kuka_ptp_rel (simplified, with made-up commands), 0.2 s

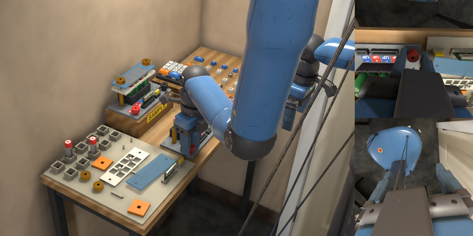R joints 1 -47 129 0 -82 -1, 151 -216 98, 0 0 -100, 0 -100 0, 94. L joints -37 -1 87 -1 -86 -148, 359 9 33, 1 1 -100, 9 100 1, 33. Torso joints 833. Base. Camera -169 864 876, 45 -67 -60, -82 -58 3

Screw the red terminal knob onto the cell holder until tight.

R: PTP_REL {A1 -0.14, A2 0.07, A3 -0.02, A4 -0.01, A5 -0.07, A6 0.14}
L: PTP_REL {A1 0.16, A2 0.12, A3 -0.07, A4 0.19, A5 -0.29, A6 23.51}
